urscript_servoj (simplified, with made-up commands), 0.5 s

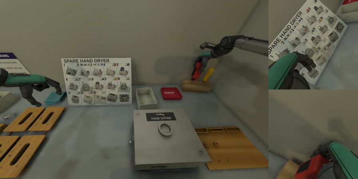R joints 114 50 -116 51 102 -50 8, 683 -459 183, 0 1 -100, 99 -13 0, 52, tips 15 13 124, 21 80 125, 4 81 125, -13 81 122, -28 83 109. L joints 96 100 -80 121 100 -61 -9, 424 358 198, 0 0 -100, -87 49 0, 64, tips 15 -8 125, 23 -86 126, 6 -87 126, -10 -41 66, -21 -39 60. Torso joints 242. Base. Camera 144 -3 482, 75 -3 -66, -3 -100 0
right: servoj([1.9924, 0.8647, -2.0268, 0.8962, 1.7806, -0.8759, 0.1452])
right: rq_move(116)
right: set_thumb([0.015, 0.013, 0.124])
right: set_index([0.021, 0.080, 0.125])
right: set_middle([0.004, 0.081, 0.125])
right: set_ring([-0.013, 0.081, 0.122])
right: set_little([-0.028, 0.083, 0.109])
left: servoj([1.6750, 1.7367, -1.3884, 2.1053, 1.7505, -1.0645, -0.1494])
left: rq_move(86)
left: set_thumb([0.015, -0.008, 0.125])
left: set_index([0.023, -0.086, 0.126])
left: set_middle([0.006, -0.087, 0.126])
left: set_ring([-0.010, -0.041, 0.066])
left: set_little([-0.021, -0.039, 0.060])
set_torso([0.242])
set_base([0.000, 0.000, 0.0000])

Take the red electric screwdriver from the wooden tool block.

right: servoj([1.9633, 0.8696, -2.0219, 0.9027, 1.7715, -0.8468, 0.1531])
right: rq_move(115)
left: set_thumb([0.015, -0.007, 0.125])
left: set_index([0.023, -0.085, 0.126])
